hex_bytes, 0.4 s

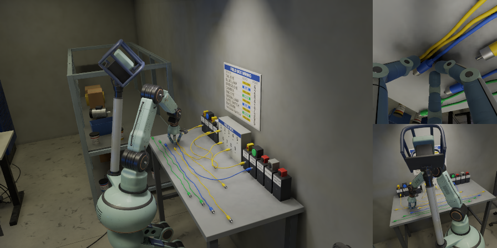R -148 915 1996, -9 97 23, -82 6 -56, 18, tips 0 -33 146, 10 3 147, -7 4 147. Base. Camera 937, -3 37 93, 100 7 0

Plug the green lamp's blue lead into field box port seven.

7827DA65C7FB7F67DADC18007F28007F87FB7F28047EE804800800800
